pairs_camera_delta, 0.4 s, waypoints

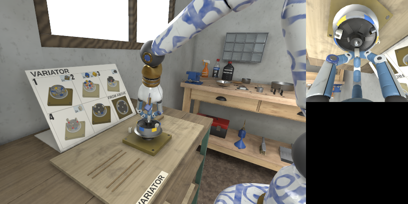R -14 49 627, -5 76 65, -82 -40 41, 5, tips 0 -13 146, 12 7 146, -4 3 141. Base. Camera 356, 5 -95 -32

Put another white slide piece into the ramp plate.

position x=+0 y=-1 z=+0 grip=+1 thumb thumb_x=+0 thumb_y=-1 thumb_z=+0 index index_x=+1 index_y=+0 index_z=+0 middle middle_x=-1 middle_y=+1 middle_z=+0 | base forward=+0 left=+0 turn_left=+0.0
